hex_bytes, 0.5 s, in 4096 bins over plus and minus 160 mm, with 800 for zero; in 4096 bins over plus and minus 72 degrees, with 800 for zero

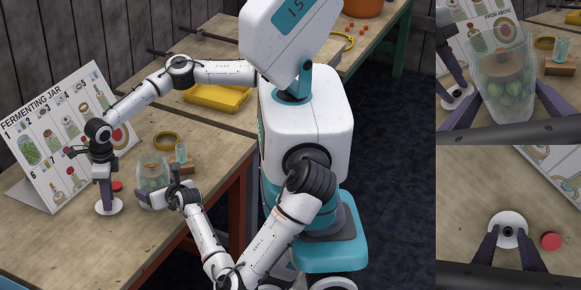R -348 1302 1517, 0 100 0, -3 0 100, 37. L -210 1273 1546, -45 46 77, 86 0 50, 97. Base. Camera 2129, -1 59 81, 100 1 0

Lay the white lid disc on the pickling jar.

800800800800800800E2E800800800800800800500800800800
